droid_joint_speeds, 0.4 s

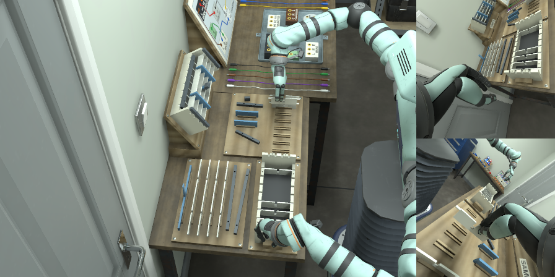R joints 60 83 -51 97 157 -76 -54, 481 -271 113, 1 20 -98, 1 98 20, 0, tips 12 36 104, 18 44 106, 4 46 106. L joints 29 92 -5 111 124 -74 10, 478 346 190, 0 0 -100, -77 64 0, 18, tips 13 -24 105, 18 -54 105, 4 -55 105. Torso joints 183. Base. Camera 462 1104 1523, 13 -63 -76, -99 -14 -6

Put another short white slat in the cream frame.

[0.29, -0.30, -0.11, 0.34, -0.55, 0.42, 0.53, 0.99, 0.000, 0.000, 0.000, 0.000, 0.000, 0.000, 0.000, 0.000, 0.000, -0.01, 0.01, 0.01, 0.00, 0.01, 0.00, 0.00, 0.78, 0.000, 0.000, 0.000, 0.000, 0.000, 0.000, 0.000, 0.000, 0.000, -0.002, 0.000, 0.000, 0.000]
